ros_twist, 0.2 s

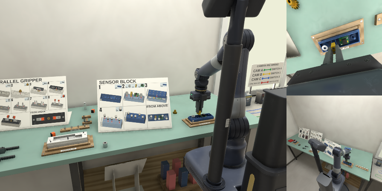R 374 -24 78, -1 0 -100, 1 -100 0, 11. Base. Camera -606 602 586, 90 -26 -35, -27 -96 -1

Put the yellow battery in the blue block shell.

twist: {linear: {x: 0.002, y: 0.006, z: -0.022}, angular: {x: 0.04, y: -0.01, z: 0.04}}
gripper: {position: 0.000}
cmd_vel: {linear: {x: 0.000, y: 0.000}, angular: {z: 0.00}}
